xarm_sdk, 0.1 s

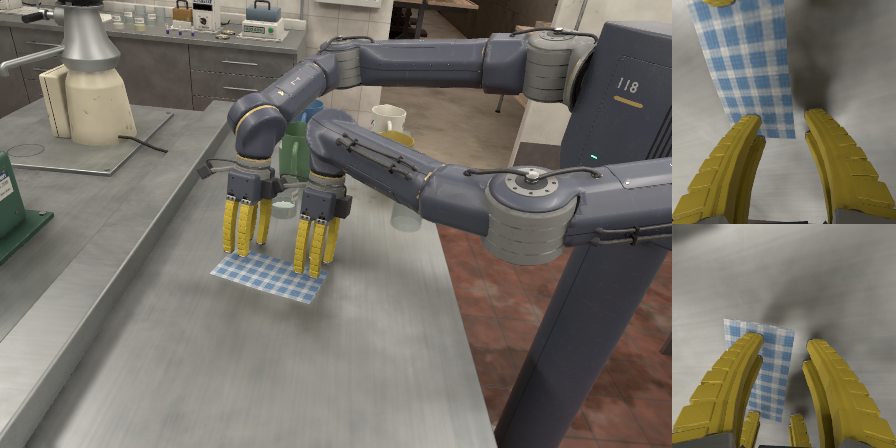R 624 -383 17, 16 13 -98, -77 -61 -21, 51. L 535 -270 17, 16 13 -98, -76 -61 -21, 51. Camera 909 320 542, -49 -70 -53, -84 53 9
right.set_servo_cartesian([623.9, -383.2, 16.8, -167.9, 0.1, -51.7])
right.set_gripper_position(391)
left.set_servo_cartesian([535.4, -270.1, 17.3, -167.8, 0.0, -51.3])
left.set_gripper_position(392)

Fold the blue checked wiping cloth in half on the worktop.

right.set_servo_cartesian([612.2, -392.6, 19.8, -174.4, 0.6, -51.8])
right.set_gripper_position(383)
left.set_servo_cartesian([522.3, -279.3, 19.3, -174.3, 0.0, -51.3])
left.set_gripper_position(385)
